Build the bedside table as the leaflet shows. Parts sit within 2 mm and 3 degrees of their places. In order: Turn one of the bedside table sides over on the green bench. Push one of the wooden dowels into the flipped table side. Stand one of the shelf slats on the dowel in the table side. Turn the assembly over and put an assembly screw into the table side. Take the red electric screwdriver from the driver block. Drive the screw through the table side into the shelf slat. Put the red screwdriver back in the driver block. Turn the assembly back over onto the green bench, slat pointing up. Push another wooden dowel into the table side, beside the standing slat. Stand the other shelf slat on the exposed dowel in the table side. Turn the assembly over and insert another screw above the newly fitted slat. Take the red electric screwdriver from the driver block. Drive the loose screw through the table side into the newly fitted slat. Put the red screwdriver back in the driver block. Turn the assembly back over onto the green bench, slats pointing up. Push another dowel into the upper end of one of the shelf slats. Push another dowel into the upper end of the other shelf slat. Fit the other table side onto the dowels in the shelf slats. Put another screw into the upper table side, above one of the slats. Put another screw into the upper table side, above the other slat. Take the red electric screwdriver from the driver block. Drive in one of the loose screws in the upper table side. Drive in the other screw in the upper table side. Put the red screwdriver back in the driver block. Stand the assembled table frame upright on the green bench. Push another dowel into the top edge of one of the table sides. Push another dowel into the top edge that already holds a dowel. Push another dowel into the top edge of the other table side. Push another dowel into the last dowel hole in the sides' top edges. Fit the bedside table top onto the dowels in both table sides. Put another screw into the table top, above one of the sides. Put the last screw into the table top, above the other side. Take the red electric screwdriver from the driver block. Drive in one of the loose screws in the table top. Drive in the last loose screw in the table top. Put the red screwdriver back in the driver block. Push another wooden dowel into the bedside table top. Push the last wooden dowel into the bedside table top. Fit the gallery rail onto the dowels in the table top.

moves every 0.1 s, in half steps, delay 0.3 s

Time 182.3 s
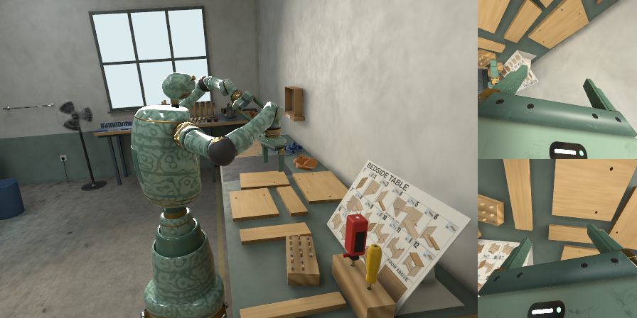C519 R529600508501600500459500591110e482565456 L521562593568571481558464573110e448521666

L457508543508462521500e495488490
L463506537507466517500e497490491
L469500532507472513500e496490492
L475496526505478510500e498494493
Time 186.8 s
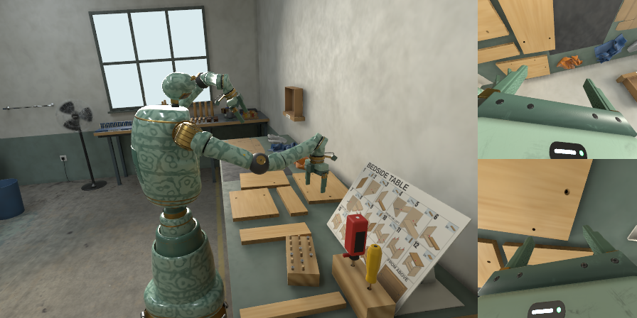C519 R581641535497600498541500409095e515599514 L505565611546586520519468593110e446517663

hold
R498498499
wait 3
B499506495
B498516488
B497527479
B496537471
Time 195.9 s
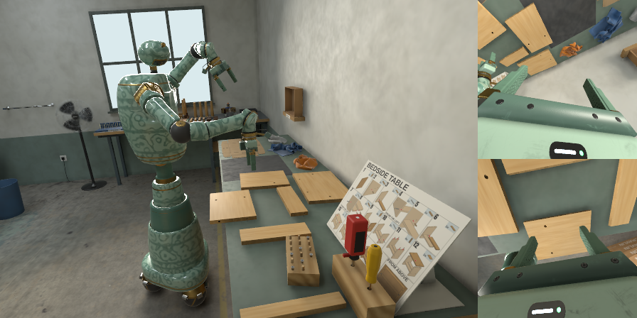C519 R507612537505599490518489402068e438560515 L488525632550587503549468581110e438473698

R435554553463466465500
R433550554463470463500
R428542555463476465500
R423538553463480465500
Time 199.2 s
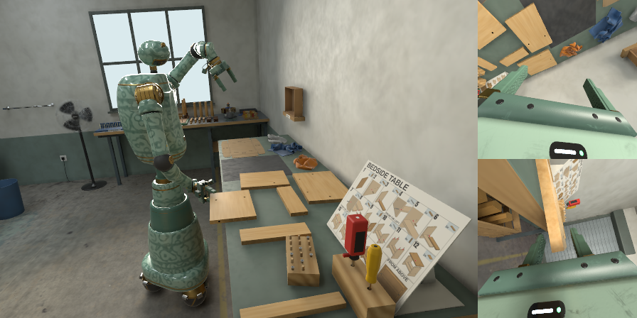C519 R462655552567499425499400500050e404602549 L488525632550586503549468581110e438473698

R500498500
R500498500500500500460
R500498500500500500460
R500498500500500500468
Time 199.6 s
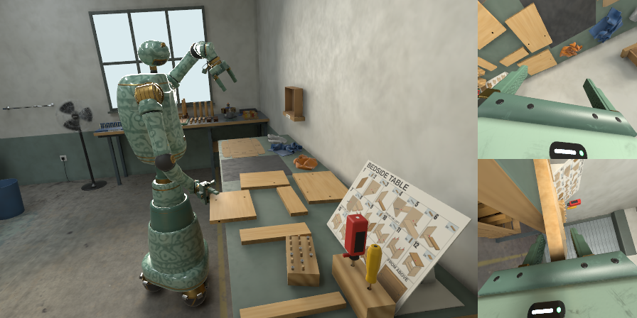C519 R465655549567500425499400500050e406601548 L488525632550586503549468581110e438473698

hold
hold
hold
R500478500
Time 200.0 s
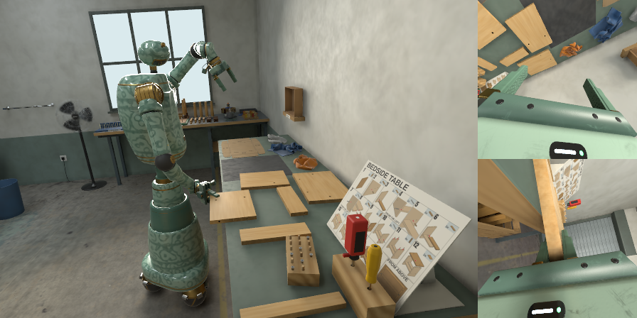C519 R465655549567500425500400500018e406601547 L488525632550586503549468581110e438473698

R500452500
R501426498502498492500
R501412498505496485500
R503418499512492476500e492478451
R503434499518490470500e495480461
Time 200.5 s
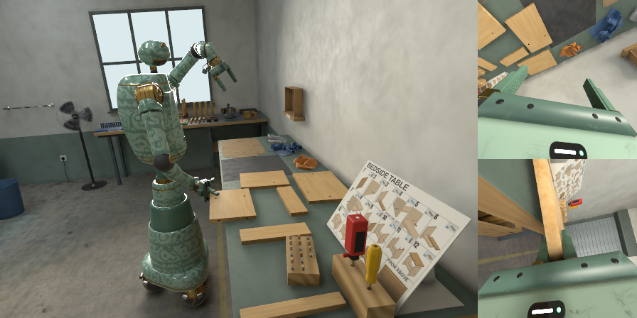C519 R465649549567503425502400497018e404598540 L488525632550586503549468581110e438473698

R503446499520490469500e496482467
R501448496522492471500
R502450494522492471500
R502454492522492471500
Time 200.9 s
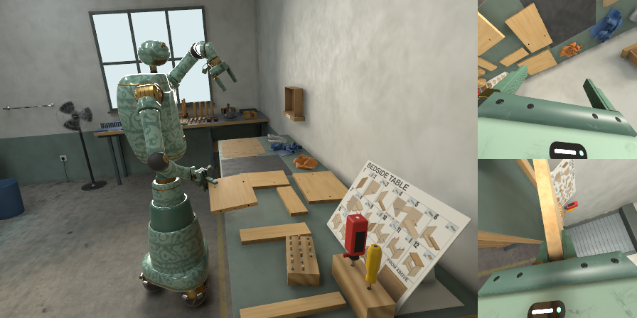C519 R466634548572503430487402482018e403593529 L488525632550586503549468581110e438473698

R500456492524490472500
R501456490524490472500
R501460490524492472500
R502464488525492474500
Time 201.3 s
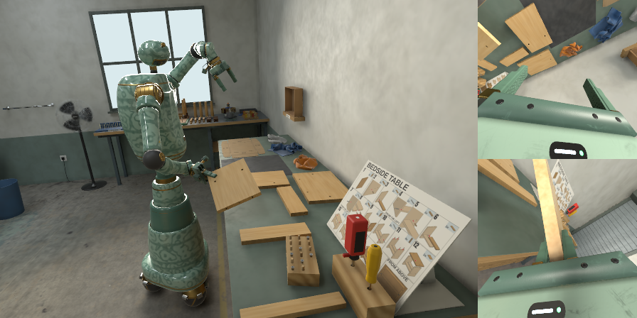C519 R466626547576503435473410464018e402589523 L488525632550586503549468581110e438473698

R502468488527492475500
R502470486525492474500
R502472486525492474500
R502474486527492475500
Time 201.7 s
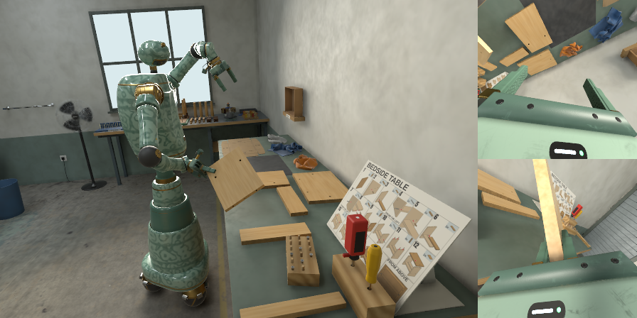C519 R467617545582504443462429441018e401582514 L488525632550586503549468581110e438473698

R500478485528492477500
R501480484528490477500
R501480484528490477500
R501480484527492479500
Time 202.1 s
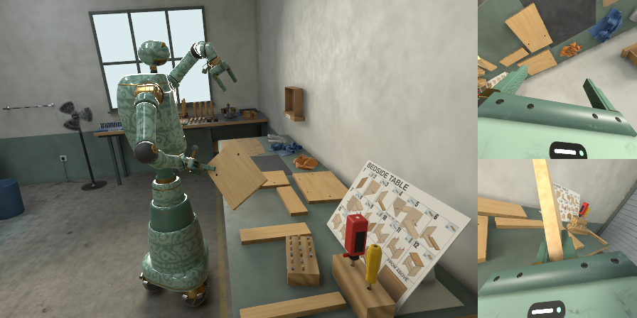C519 R467612542586503450457451424018e400575508 L488525632550586503549468581110e438473698

R502484482527494479500
R502486482528492477500
R501490484528492477500
R501494484529492480500
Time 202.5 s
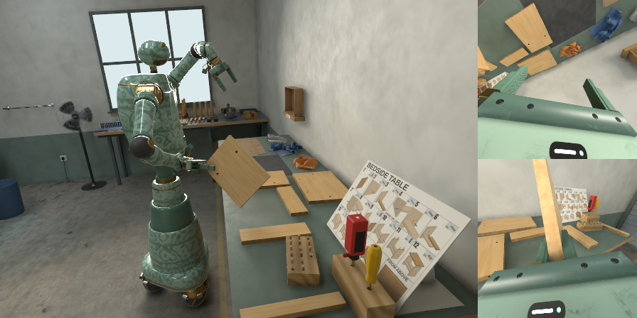C519 R468609538590503457459477412018e399568503 L488525632550586503549468581110e438473698

R501496484529492482500
R501498484531492482500
R502500482531492482500e504476487
R502504482531492482500
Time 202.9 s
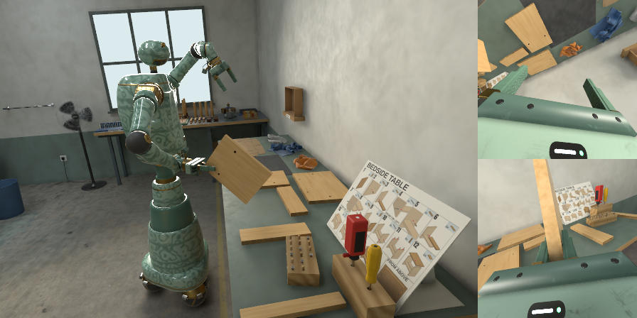C519 R468608535593501463463501407018e398564501 L488525632550586503549468581110e438473698

R501506484533492483500
R498510485532490485500
R500510485532490485500
R500512485533492487500
